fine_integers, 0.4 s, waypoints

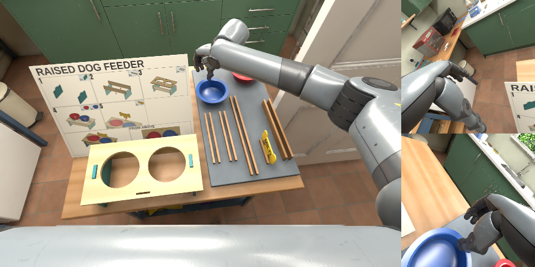R 696 -15 94, -1 1 -100, 83 56 0, 44, tips 17 17 124, 26 77 125, 6 77 125, -13 41 66. L 468 501 333, -1 0 -100, -71 -70 0, 96, tips 17 13 122, 29 -106 123, 6 -107 125, -18 -107 121. Base. Head 0 60. Camera 117 0 625, 50 0 -87, 0 -100 0
69586,-1499,9421,-14620,-27668,-45,4360,1664,1695,12371,2628,7700,12475,560,7709,12472,-1314,4053,6635,46830,50057,33290,-28976,12109,95,9600,1687,1264,12196,2906,-10597,12349,560,-10689,12460,-1799,-10703,12099,0,0,0,-13,10449

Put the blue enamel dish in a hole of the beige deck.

68007,-1397,9629,-14621,-27659,-47,4382,1670,1671,12372,2610,7713,12475,560,7714,12468,-1303,4025,6617,46796,50052,33306,-28974,12108,91,9600,1685,1263,12196,2906,-10597,12349,560,-10688,12459,-1799,-10704,12098,2,0,-3,-13,10445
